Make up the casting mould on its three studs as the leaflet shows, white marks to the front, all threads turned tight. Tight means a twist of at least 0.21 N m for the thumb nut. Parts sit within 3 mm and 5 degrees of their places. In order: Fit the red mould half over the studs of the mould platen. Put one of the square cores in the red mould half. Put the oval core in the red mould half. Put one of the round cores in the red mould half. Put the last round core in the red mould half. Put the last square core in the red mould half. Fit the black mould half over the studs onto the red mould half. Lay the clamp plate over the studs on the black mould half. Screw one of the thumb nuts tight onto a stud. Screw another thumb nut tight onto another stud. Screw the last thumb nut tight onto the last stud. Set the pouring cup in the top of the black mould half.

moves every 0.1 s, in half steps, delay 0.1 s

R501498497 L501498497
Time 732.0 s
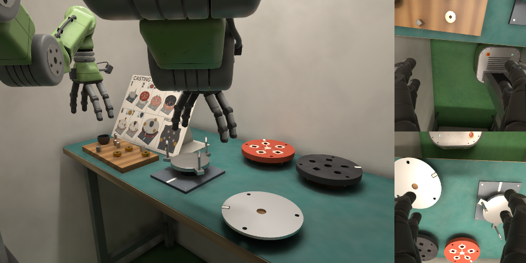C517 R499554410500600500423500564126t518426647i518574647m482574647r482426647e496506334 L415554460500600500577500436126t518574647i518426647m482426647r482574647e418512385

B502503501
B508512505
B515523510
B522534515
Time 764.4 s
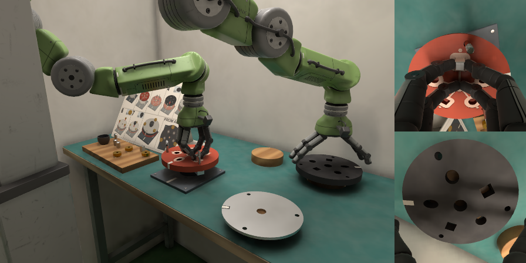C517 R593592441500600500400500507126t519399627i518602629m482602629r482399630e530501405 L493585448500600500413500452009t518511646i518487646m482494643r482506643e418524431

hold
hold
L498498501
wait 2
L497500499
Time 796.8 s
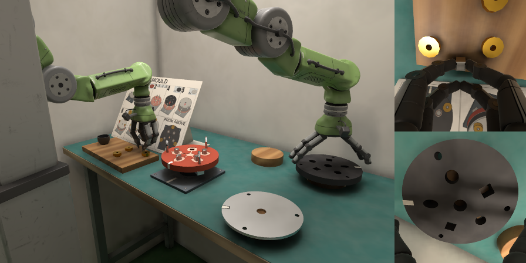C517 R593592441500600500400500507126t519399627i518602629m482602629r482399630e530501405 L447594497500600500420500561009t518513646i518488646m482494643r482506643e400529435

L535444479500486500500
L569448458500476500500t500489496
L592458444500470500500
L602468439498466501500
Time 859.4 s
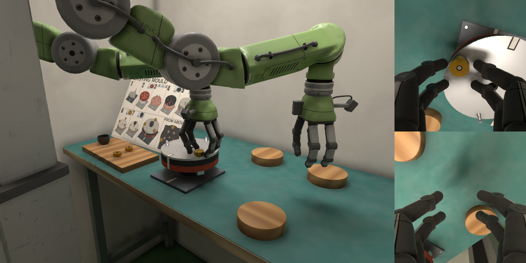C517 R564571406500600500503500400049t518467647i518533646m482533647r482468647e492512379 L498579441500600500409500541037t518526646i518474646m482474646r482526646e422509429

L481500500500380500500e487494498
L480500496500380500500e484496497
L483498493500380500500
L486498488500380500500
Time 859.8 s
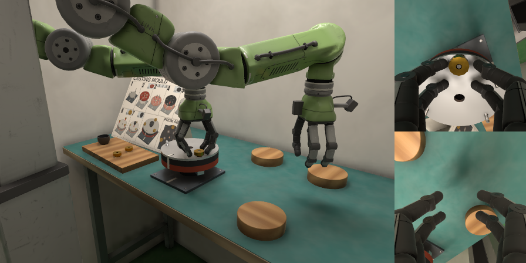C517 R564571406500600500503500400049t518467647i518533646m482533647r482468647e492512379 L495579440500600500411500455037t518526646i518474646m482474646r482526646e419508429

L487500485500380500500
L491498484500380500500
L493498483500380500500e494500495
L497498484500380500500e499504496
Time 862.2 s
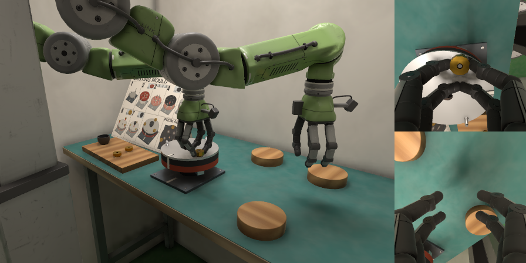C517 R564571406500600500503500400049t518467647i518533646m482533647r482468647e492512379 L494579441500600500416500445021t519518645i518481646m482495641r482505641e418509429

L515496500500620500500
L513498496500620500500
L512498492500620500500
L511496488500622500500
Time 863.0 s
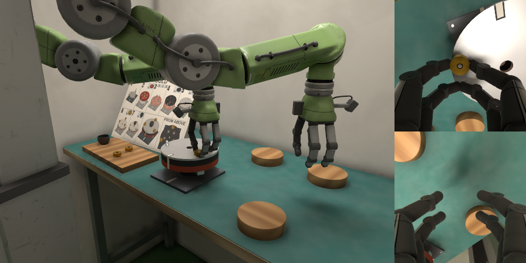C517 R564571406500600500503500400049t518467647i518533646m482533647r482468647e492512379 L501579439500600500465500594021t518518645i518481646m482495641r482505641e424514429

L494496481500620500500
L490498482501620502500
L486498483501622502500
L483496486500620500500
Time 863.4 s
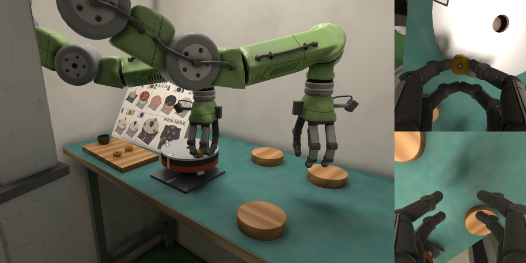C517 R564571406500600500503500400049t518467647i518533646m482533647r482468647e492512379 L501579435500600500551500586021t518518646i518481646m482495641r482505641e424516428

L480496489500620500500
L479498494500620500500
L479498498502620499500
L477496501502620499500
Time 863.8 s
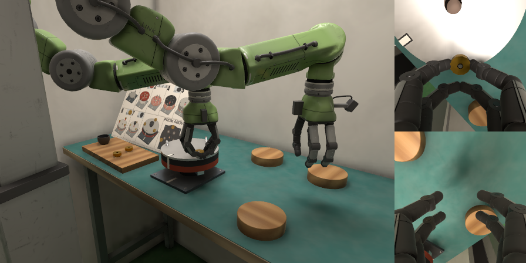C517 R564571406500600500503500400049t518467647i518533646m482533647r482468647e492512379 L498579432500600499599500513021t519518646i518481646m482495641r482505641e421520427

L480496504501612502500
L487496504501570502500
L494496502502526499500
hold
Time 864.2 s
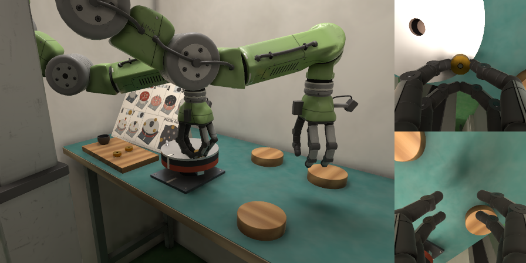C517 R564571406500600500503500400049t518467647i518533646m482533647r482468647e492512379 L495579433500600500587500451021t519518646i518481646m482495641r482505641e418522427

hold
L498496501500494500500t500480491i500530486m500517490r500483491
L500496500500486500500t500493497i500511496m500506497r500494497
L504496499500458500500t500501500i500499500m500499500r500501500
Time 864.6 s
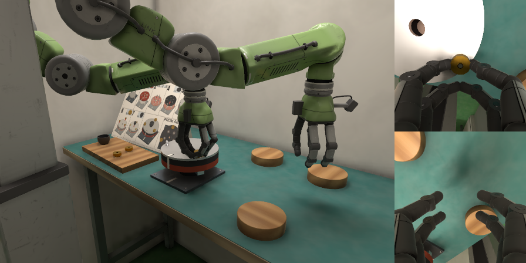C517 R564571406500600500503500400049t518467647i518533646m482533647r482468647e492512379 L495579433500600500588500452022t519519646i518481646m482495641r482505641e418522427

L508496498500426500500t500501500i500499500m500499500
L510498499502402499500t500501500i500499500m500499500r500501500
L513500502502388499500t500501500i500498500m500498500r500502500
L514500504500382500500t500504500i500495500m500492501r500508501
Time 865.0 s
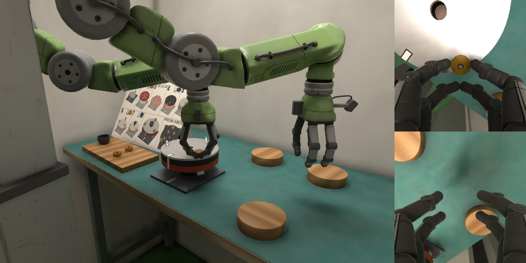C517 R564571406500600500503500400049t518467647i518533646m482533647r482468647e492512379 L497579433500600500600500509027t519522646i518479646m482492642r482507642e420520427

L513498507500380500500t500506500i500494500m500487503r500513503
L509498510500380500500t500503500i500497500m500486504r500514504
L506500513500380500500m500489503r500511503
L502498514501380497500r500507502
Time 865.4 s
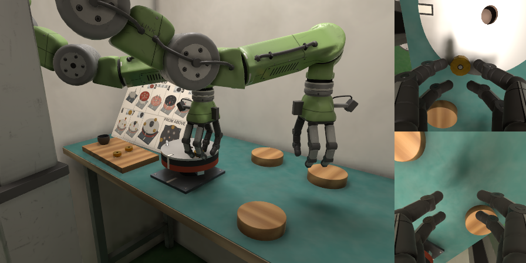C517 R564571406500600500503500400049t518467647i518533646m482533647r482468647e492512379 L500579435500600500555500583037t519526646i518474646m482479645r482520645e423516428

L500498515502380499500m500496501
L497500516500380500500
L493498517499380498500
L488498514500380500500
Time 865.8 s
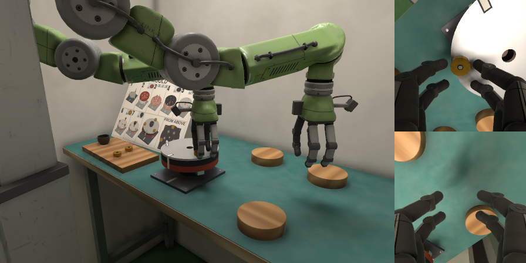C517 R564571406500600500503500400049t518467647i518533646m482533647r482468647e492512379 L501579438500600500469500595036t519526646i518474646m482475646r482525646e424513429

L487498510500382500500
L486498509500382500500r500501500
L481500506500380500500
L480498502500380500500
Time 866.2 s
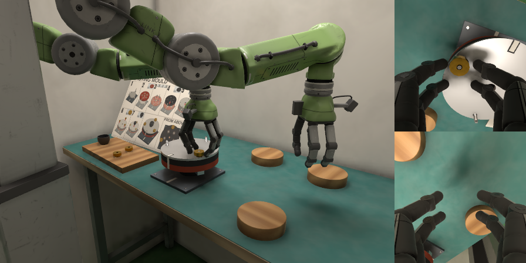C517 R564571406500600500503500400049t518467647i518533646m482533647r482468647e492512379 L498579441500600500407500536036t519526646i518474646m482474646r482526646e422510429

L480500498500380500500
L482500495500380500500
L482498491500380500500
L486498488500380500500
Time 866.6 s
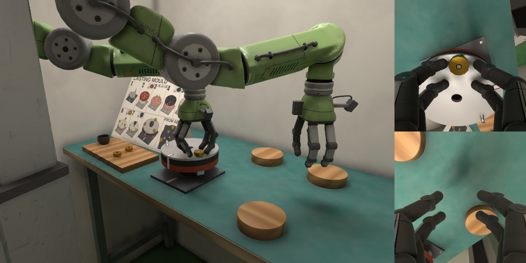C517 R564571406500600500503500400049t518467647i518533646m482533647r482468647e492512379 L494579440500600500414500449036t519526646i518474646m482474646r482526646e419507429

L488500487500380500500
L491500484500382500500
L495498485500390500500
L497498490500430500500
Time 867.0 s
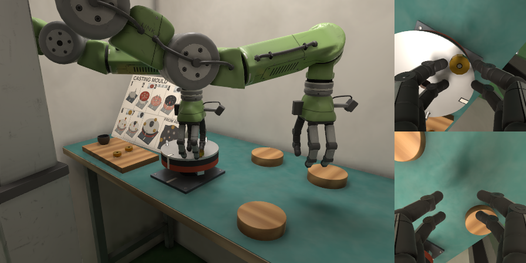C517 R564571406500600500503500400049t518467647i518533646m482533647r482468647e492512379 L493579437500600500485500401036t519526646i518474646m482474646r482526646e417504428

L499498496500474500500
hold
L497498499
Lt500498500i500502500m500502500r500498500
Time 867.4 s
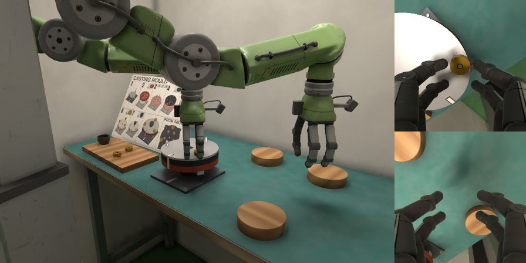C517 R564571406500600500503500400049t518467647i518533646m482533647r482468647e492512379 L493579436500600500507500400036t519526646i518474646m482474646r482526646e417502428

L497498499500504500500t500492500i500508500m500508500r500492500
Re500498500 L498498501502514499500t500489500i500512500m500512500r500489500e498512501
L498500507502548499500t500489500i500512500m500511500r500489500
L497500511500582500500t500496498i500510496m500507497r500493497
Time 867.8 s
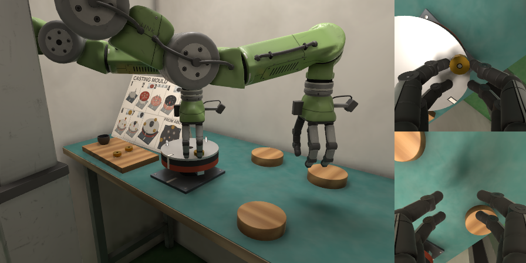C517 R564571406500600500503500400049t518467647i518533646m482533647r482468647e492512379 L493579437500600500497500400026t519519647i518478648m482483647r482518646e417503428

L500500515500604500500t500486492i500525488m500519490r500481490
L504500513500614500500t500476486i500538478m500529481r500471482
L508498512500618500500t500476487i500537479
L511496509500620500500t499473487i500540478m500523487r500477487
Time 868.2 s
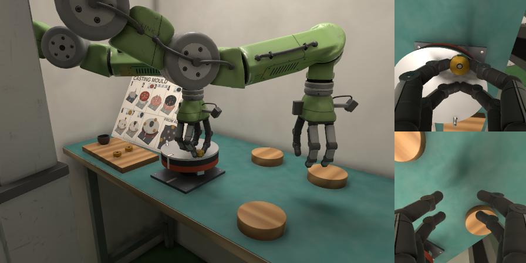C517 R564571406500600500503500400049t518467647i518533646m482533647r482468647e492512379 L494579440500600500428500431022t519518645i518480646m482495640r482505640e417506429

L514496504500622500500
L515496500500620500500
L514496498500620500500
L513496494499620498500
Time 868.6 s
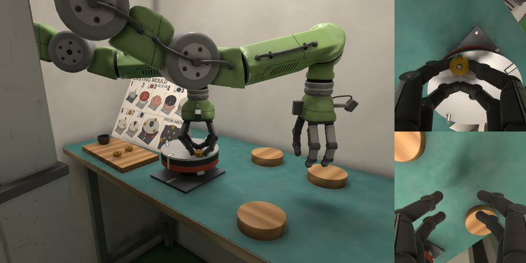C517 R564571406500600500503500400049t518467647i518533646m482533647r482468647e492512379 L497579441500600501401500513022t518517645i518480646m482495641r482505641e421509429

L512496490498622501500
L510496486500620500500
L507496483500620500500
L503496482500616500500
